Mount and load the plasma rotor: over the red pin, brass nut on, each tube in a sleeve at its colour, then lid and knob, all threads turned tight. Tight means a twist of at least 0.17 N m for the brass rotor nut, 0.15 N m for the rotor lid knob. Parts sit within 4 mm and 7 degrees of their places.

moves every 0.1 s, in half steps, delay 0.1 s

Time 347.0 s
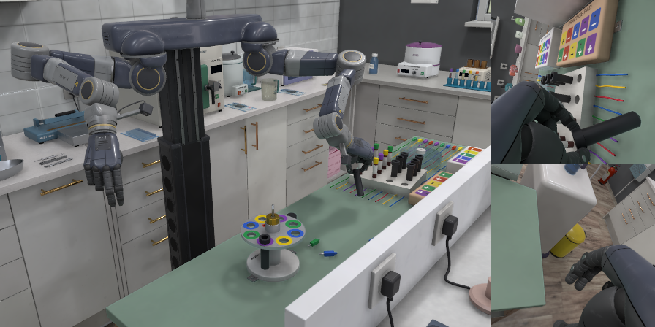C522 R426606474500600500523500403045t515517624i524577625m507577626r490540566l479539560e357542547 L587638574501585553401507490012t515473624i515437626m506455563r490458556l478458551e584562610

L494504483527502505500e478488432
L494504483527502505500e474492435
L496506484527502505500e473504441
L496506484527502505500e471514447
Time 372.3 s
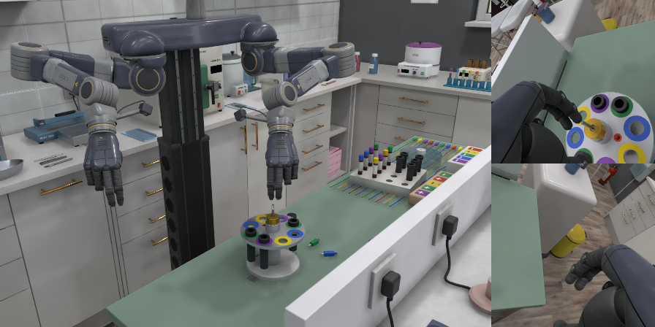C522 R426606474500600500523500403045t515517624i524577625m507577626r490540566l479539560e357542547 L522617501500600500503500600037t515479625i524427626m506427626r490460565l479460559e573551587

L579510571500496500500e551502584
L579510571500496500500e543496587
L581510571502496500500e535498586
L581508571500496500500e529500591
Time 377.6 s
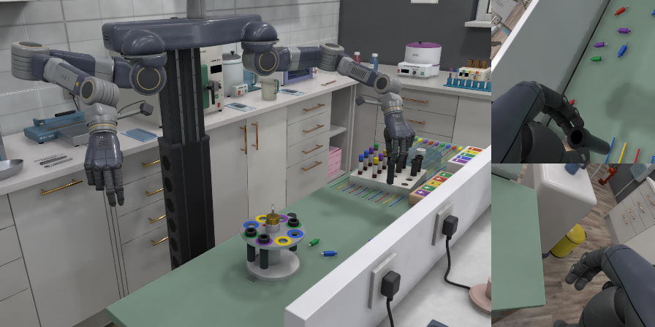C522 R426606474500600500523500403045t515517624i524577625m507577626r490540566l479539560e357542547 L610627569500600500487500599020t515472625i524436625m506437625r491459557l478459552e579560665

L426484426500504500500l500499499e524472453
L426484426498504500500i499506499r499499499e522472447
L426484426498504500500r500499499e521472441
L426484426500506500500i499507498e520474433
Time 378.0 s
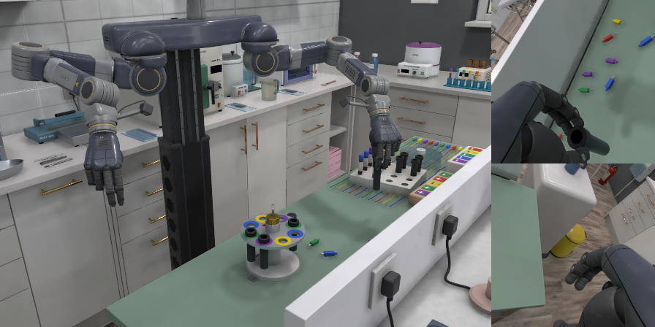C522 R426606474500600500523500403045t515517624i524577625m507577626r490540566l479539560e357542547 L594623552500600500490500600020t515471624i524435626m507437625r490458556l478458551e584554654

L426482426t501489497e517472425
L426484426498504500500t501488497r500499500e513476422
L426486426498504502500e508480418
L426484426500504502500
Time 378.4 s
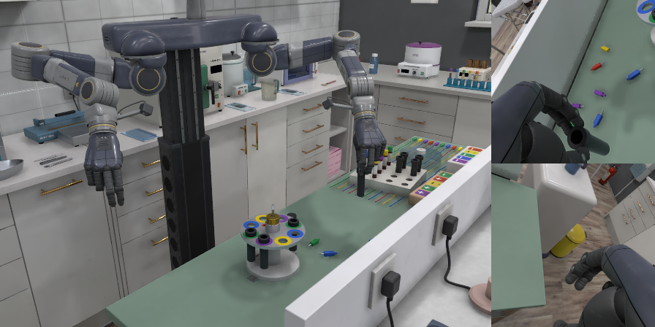C522 R426606474500600500523500403045t515517624i524577625m507577626r490540566l479539560e357542547 L577620535500600500494500600020t515471624i524436625m507437625r490457556l478458551e587548636

L427484428500504500500
L427484428498504498500e493490414
L429484428498506500500e487490411
L426484426500506500500e481492410
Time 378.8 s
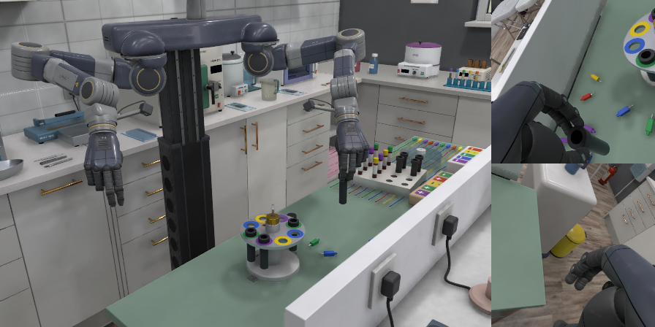C522 R426606474500600500523500403045t515517624i524577625m507577626r490540566l479539560e357542547 L561617518500600500498500600020t515471624i524436625m507437625r490457556l478458551e585545617

L426484426500504500500e475498408
L429484428500504500500e469498413
L429484428498504500500e463498416
L427484428498504500500
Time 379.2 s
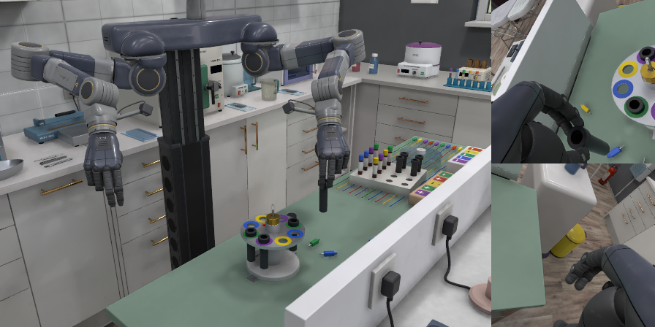C522 R426606474500600500523500403045t515517624i524577625m507577626r490540566l479539560e357542547 L545614501500600500501500600020t515471624i524436625m507437625r490457556l478458551e578544597

L429482428498504500500
L429484428500504500500e446510422
L431488430500504500500e438506423
L438496439498504500500
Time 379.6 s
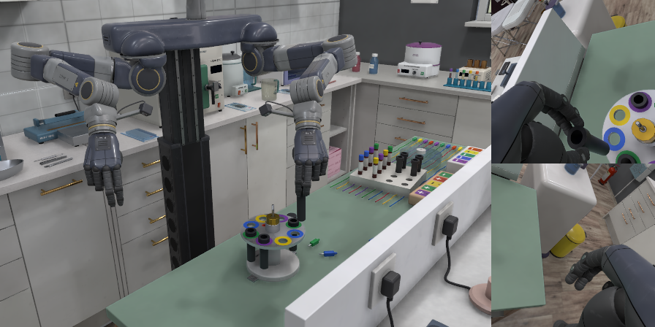C522 R426606474500600500523500403045t515517624i524577625m507577626r490540566l479539560e357542547 L528610484499600501504499600020t515471624i524436625m507437625r490457556l478458551e566546579

L450508454498504498500
L473522473
L491528491
L500518502
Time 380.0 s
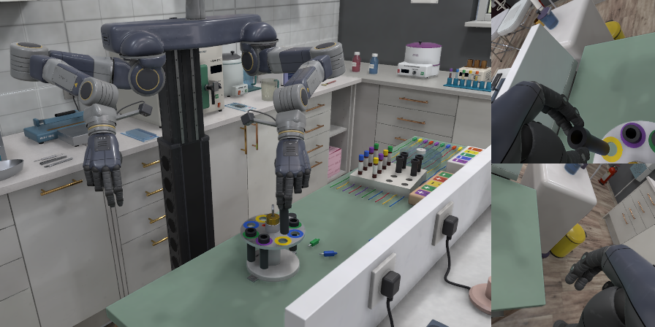C522 R426606474500600500523500403045t515517624i524577625m507577626r490540566l479539560e357542547 L521615477500600501506499600020t515471624i524436625m507437625r490457556l478458551e559551572

hold
hold
hold
L499508504500500504500
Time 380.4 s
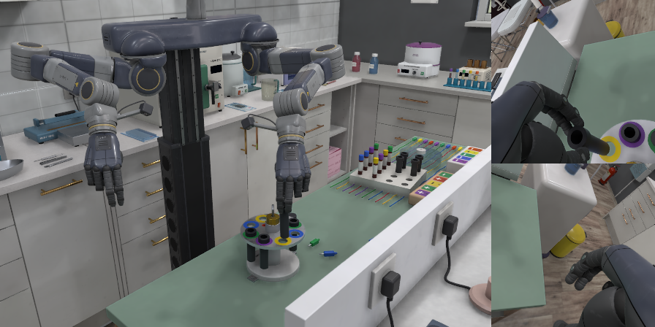C522 R426606474500600500523500403045t515517624i524577625m507577626r490540566l479539560e357542547 L521616477500600500506500600020t515471624i524436625m507437625r490457556l478458551e559551572

L499520504501500506500
L500532504e498516498
L502544504498500502500e498522496
L502558504e496530497
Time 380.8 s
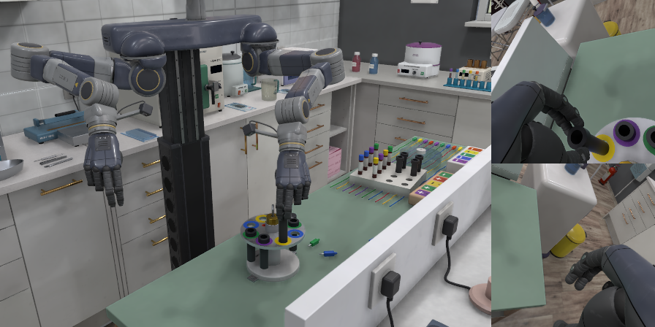C522 R426606474500600500523500403045t515517624i524577625m507577626r490540566l479539560e357542547 L521623477497600500506500600020t515471624i524436625m507437625r490457556l478458551e559555572

L505566505
L503558506
L502540504500500500500t500491498i500505499m500503499
L502520504t500497500i500502500m500501500
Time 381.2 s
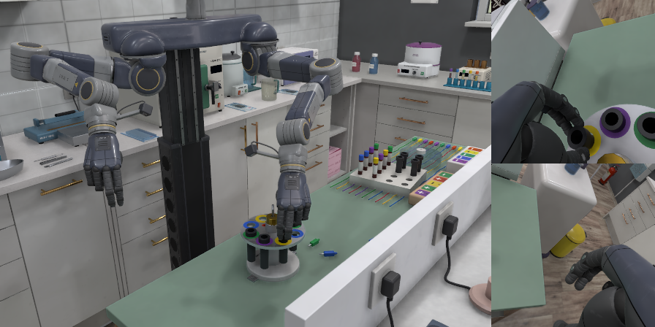C522 R426606474500600500523500403045t515517624i524577625m507577626r490540566l479539560e357542547 L522636477497600500506500600020t515471624i524436625m507437625r490457556l478458551e558562572

L502506504t500501500i500499500m500499500
Lt500502500i499498500m500498500
Lt500503500i499497500m500496500
Lt500504500i500496500m500496500
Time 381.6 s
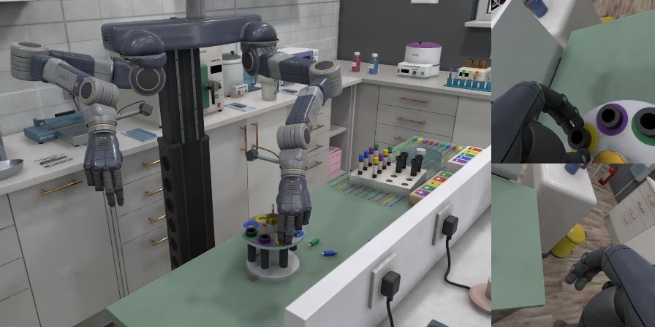C522 R426606474500600500523500403045t515517624i524577625m507577626r490540566l479539560e357542547 L522637477497600500506500600025t515474625i523433626m507435625r490457556l478458551e558563572

Li500495500m500494500r500502503l501502502
Li500497500r500503504l500501503
L500494504r500501505l501502506
L505470511500500496500r500501503l500501503
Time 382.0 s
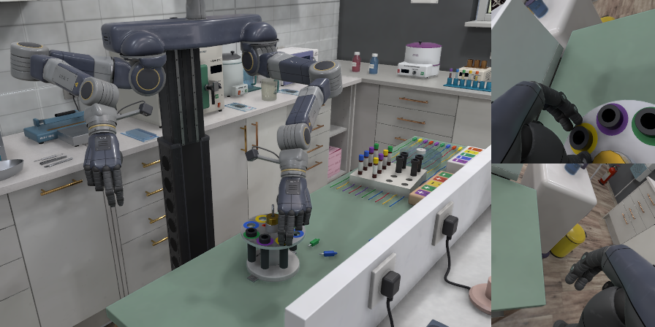C522 R426606474500600500523500403045t515517624i524577625m507577626r490540566l479539560e357542547 L522636477497600500506500600033t515477625i523429626m507429625r490459560l478460554e558563572

L513448523499498494500t500502500i500498500m500498500r500500502e520458514
L536458548500496496500r500500502l500500502e541456535
L557482574500496498500r500500502e560468559
L567496586500494500500r500500502e563478571
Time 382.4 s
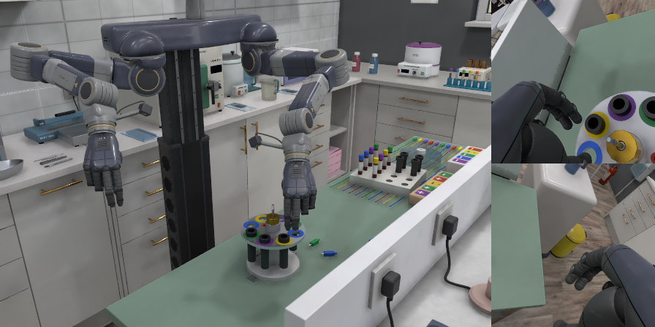C522 R426606474500600500523500403045t515517624i524577625m507577626r490540566l479539560e357542547 L530628487500600500504500600036t515479625i523427626m507427625r490459563l478460557e567554580

L569502588500494502500r500500502l500500502e557486574
L567502586502494502500r500500502e552490578
L565504585502494500500r500500502e544486579
L567504584500494500500l501500501e538490582
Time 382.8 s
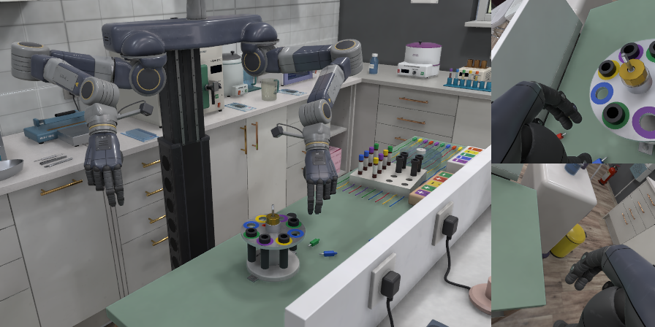C522 R426606474500600500523500403045t515517624i524577625m507577626r490540566l479539560e357542547 L545629506500600500499500600037t515479625i523427626m507427625r490460565l478460559e579550598

L567502584500496500500e533490585
L567504586502496500500e527488589
L567504586502494500500e519486586
L567502584500494500500e513486589
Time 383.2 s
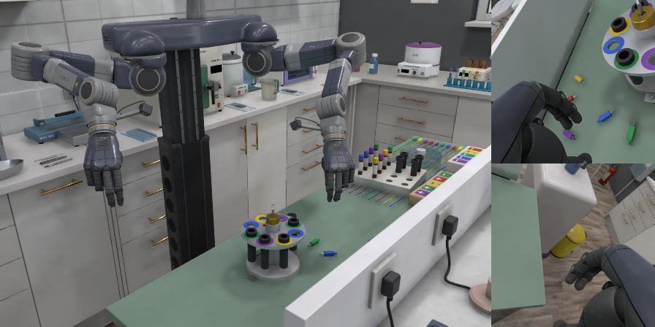C522 R426606474500600500523500403045t515517624i524577625m507577626r490540566l479539560e357542547 L560630524500600500495500600037t515479625i523427626m507427625r490460566l479461560e586548618

L567502584500494500500e507488590
L567502584500494500500e501488589
L567504584500494500500e494488585
L567504586502494500500e490494582
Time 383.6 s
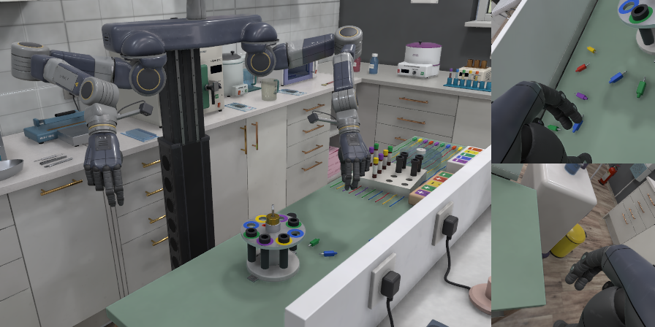C522 R426606474500600500523500403045t515517624i524577625m507577626r490540566l479539560e357542547 L575631543500600499490501599037t515479625i523427626m507427625r490459566l479461560e586545638

L567502584502494500500e486502582
L567504584500494500500e480512585
L567504584500494500500e476524584
L567502584500494500500e472530580
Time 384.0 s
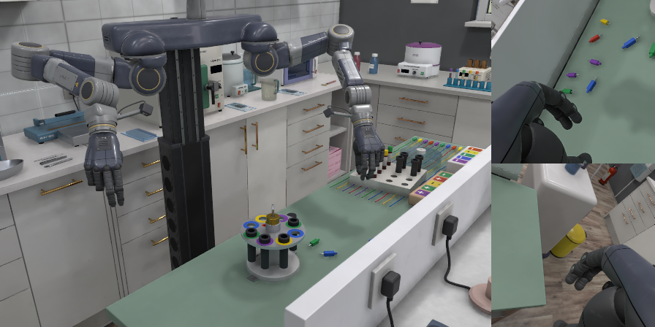C522 R426606474500600500523500403045t515517624i524577625m507577626r490540566l479539560e357542547 L590632562500600500485500599037t515479625i523427626m507427625r490460566l479461560e582547658

L567502584500496500500e469534572
L567504584500496500500e466538567
L567504584502494500500e468536554
L567502584502494500500e469532546
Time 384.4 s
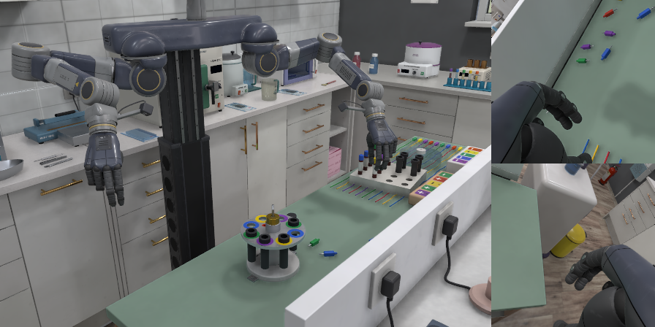C522 R426606474500600500523500403045t515517624i524577625m507577626r490540566l479539560e357542547 L606633580499600500481500598037t515479625i523427626m507427625r490460566l479461560e574555673

L567502584500494500500e471528540
L567504582500494498500e475528529
L567502582502496498500e480526521
L567502584502496500500e487522512
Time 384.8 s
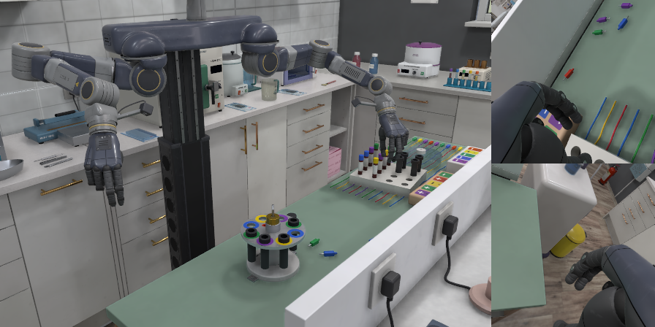C522 R426606474500600500523500403045t515517624i524577625m507577626r490540566l479539560e357542547 L621633599500600500477500597037t515479625i523427626m507427625r490460566l479461560e568562681

L565504583500494500500e491524507
L558504576500494500500e496516502
L550504564
L533514542500496498500
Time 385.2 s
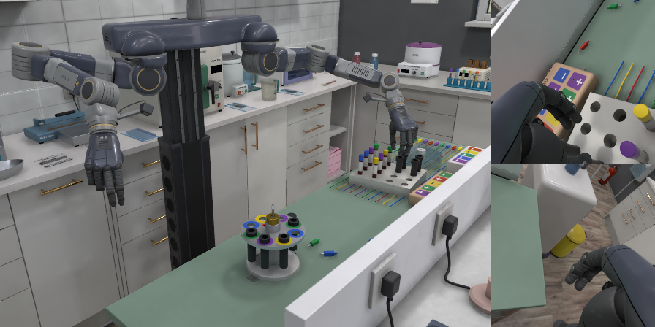C522 R426606474500600500523500403045t515517624i524577625m507577626r490540566l479539560e357542547 L634634616499600500473500596037t515479625i523427626m507427625r490460566l479461560e567566681

L515522522
L505514509
L498504502502500500500
hold
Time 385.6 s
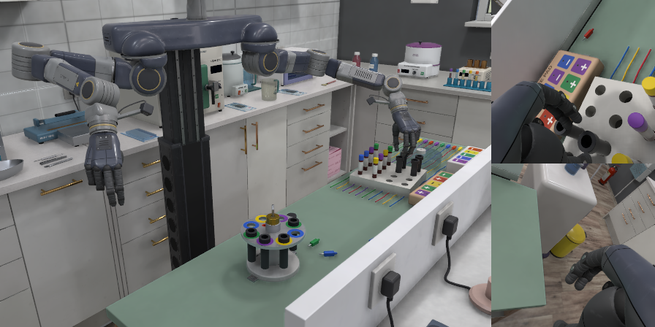C522 R426606474500600500523500403045t515517624i524577625m507577626r490540566l479539560e357542547 L637638618500600500472500596037t515479625i523427626m507427625r490460566l479461560e567569681

L498498500
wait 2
L498498500
L496498499
hold
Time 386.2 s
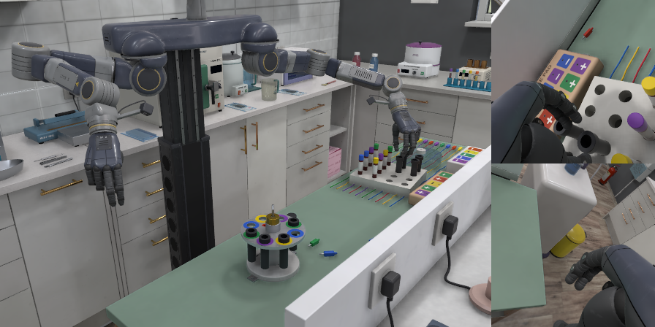C522 R426606474500600500523500403045t515517624i524577625m507577626r490540566l479539560e357542547 L637638618500600500472500596037t515479625i523427626m507427625r490460566l479461560e567569681

hold
hold
L498514502
L498528502t500495500i500505500m500505500
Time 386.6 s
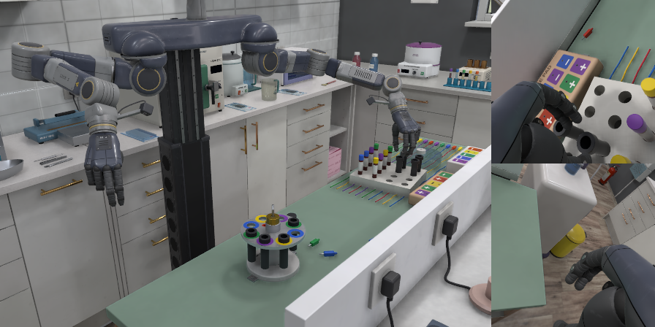C522 R426606474500600500523500403045t515517624i524577625m507577626r490540566l479539560e357542547 L636639618500600500472500596037t515479625i523427626m507427625r490460566l479461560e567570681

L498528500t500494500i500506500
L498522500t500494500i500506500m500506500
Lt500495500i500507500m500506500
L498502502t500495500i500506500m500506500
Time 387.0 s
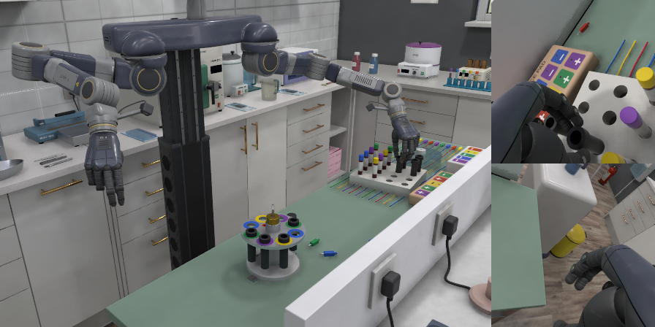C522 R426606474500600500523500403045t515517624i524577625m507577626r490540566l479539560e357542547 L636644618500600500472500596024t515473625i523434626m507434626r490460566l479461560e567573680

Lt500500499i500502500m500506500e500494500
Lt500496499i500503499m500501499
Lt501491497i500504498m499502498r500500498l500500498
L498494500t501488497i500505498r500500497
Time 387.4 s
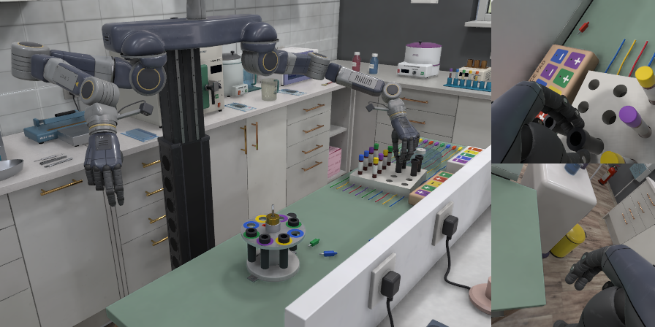C522 R426606474500600500523500403045t515517624i524577625m507577626r490540566l479539560e357542547 L636644618500600500472500596022t515473625i524436626m507436625r490459566l479461560e567572680

L498468500m500503499l501500497
L494442499500502500500t501491498r500500497
L471440477500506500500i499506499m500504499r500500497l501500498e497460512
L446454454500512500500l500500498e497464510
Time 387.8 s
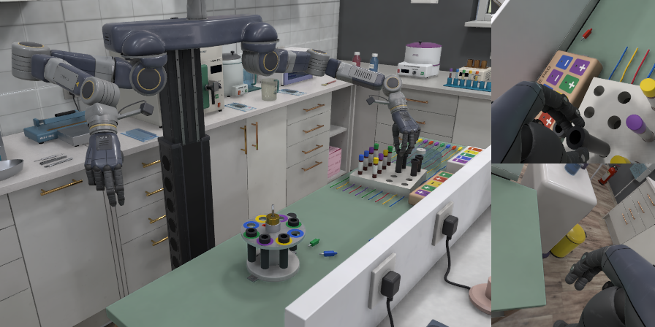C522 R426606474500600500523500403045t515517624i524577625m507577626r490540566l479539560e357542547 L634635616500600500474500596021t515472624i524436626m507436625r490460562l479460556e567566682

L430470440500516500500t501491498r500500497l500500498e495476509
L423482435498518500500t501490498l500500498e499480504
L423488431498518500500r500499497l500500498
L423488431500518500500t502490498i498506498l500499498
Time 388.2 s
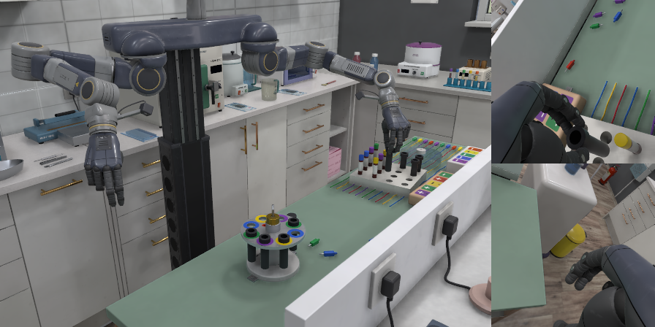C522 R426606474500600500523500403045t515517624i524577625m507577626r490540566l479539560e357542547 L620630603500600500485500599021t515472624i524436626m506436625r490460559l479460554e566562683

L421486433500520500500i498507498m500504498r500499498l500499498e514482486
L421486433498520500500t502489497e518482480
L421486433500518502500r499499499l500499499e523482475
L423488433500518502500r499499499l500499499e526484469
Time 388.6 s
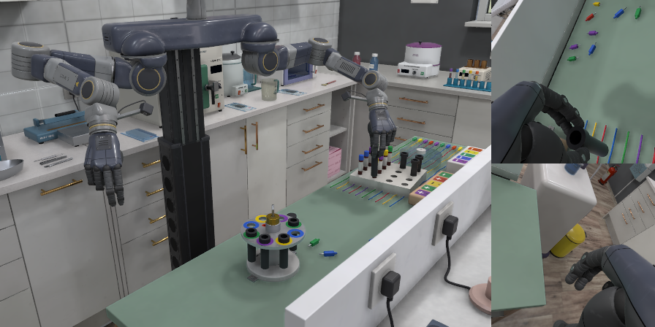C522 R426606474500600500523500403045t515517624i524577625m507577626r490540566l479539560e357541547 L601627586500600500501500600020t515472624i523436626m506436625r490459557l479459552e570557679

L423490431498518500500e526486467
L423486431498518500500t501488497r500499499e529484458
L421486433500518500500m500504499e532482450
L423486433500518500500e533482442
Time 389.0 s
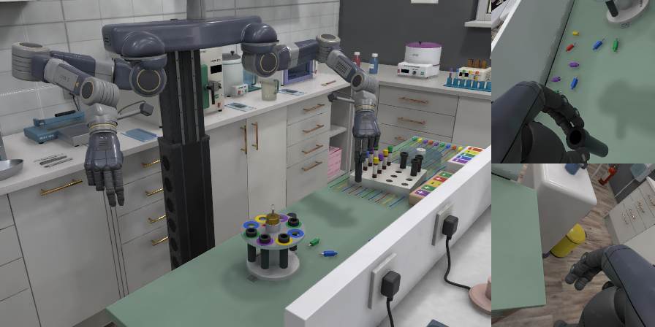C522 R426606474500600500523500403045t515517624i524577625m507577626r490540566l479539560e357542547 L584624570500600500515500599020t515472624i523436626m506436625r490457556l478458551e577553669

L423488433498520500500e532484436
L421488433498520500500
L421486433500518500500
L423486433500518500500e524484414
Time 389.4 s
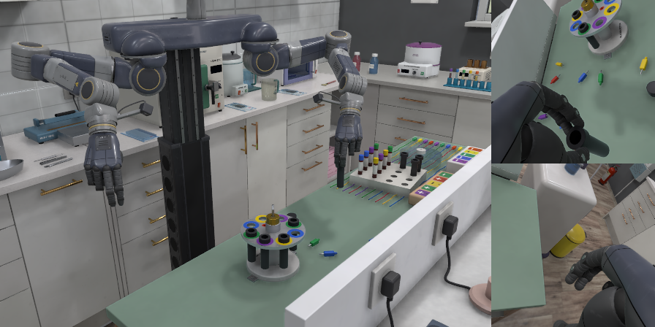C522 R426606474500600500523500403045t515517624i524577625m507577626r490540566l479539560e357542547 L566622555500600500530500595020t515471624i523436626m507436625r490457556l478458551e584550653

L423486433498518500500e520488413
L423488433498518500500e513490408
L423488433500518500500
L423486433500518500500
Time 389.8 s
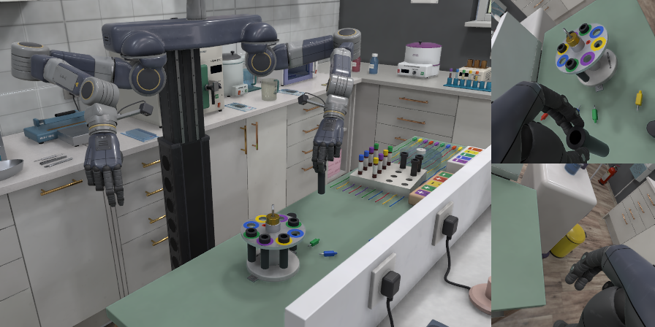C522 R426606474500600500523500403045t515517624i524577625m507577626r490540566l479539560e357542547 L549619539500600501543499590020t515471624i523436626m507436625r490457556l478458551e587547632

L423486433498518500500e494502402
L423488435498518500500e489500407
L423488435498518500500e480506404
L423486433500518500500e474510406
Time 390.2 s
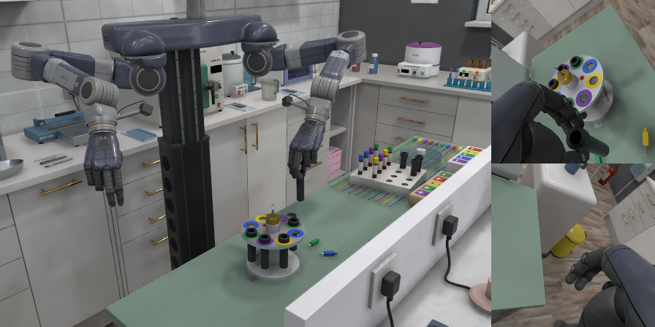C522 R426606474500600500523500403045t515517624i524577625m507577626r490540566l479539560e357542547 L532617523500600500556500583020t515471624i523436626m507436625r490457556l478458551e584547610

L423486435500518500500e466514405
L425486435498518500500e461512412
L425488435498518500500e453512413
L426488437498518500500e448514418
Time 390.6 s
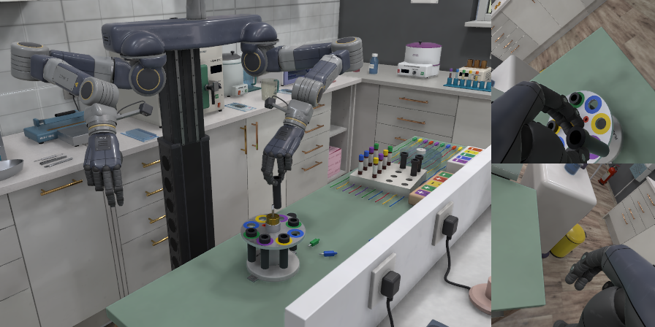C522 R426606474500600500523500403045t515517624i524577625m507577626r490540566l479539560e357542547 L515614508500600501567499574020t515471624i523436626m507436625r490457556l478458551e575550590

L432488442498516500500e447514428
L444492453498514500500e450516440
L464506470498510500500
L482518486
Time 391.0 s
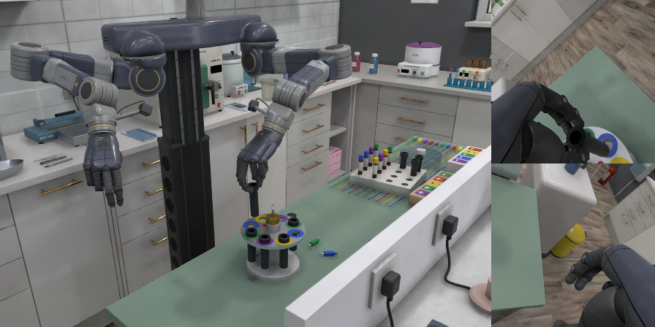C522 R426606474500600500523500403045t515517624i524577625m507577626r490540566l479539560e357542547 L502614497500600500575500566020t515471624i523436626m507436625r490457556l478458551e565553577

L496514497
hold
hold
L500498504
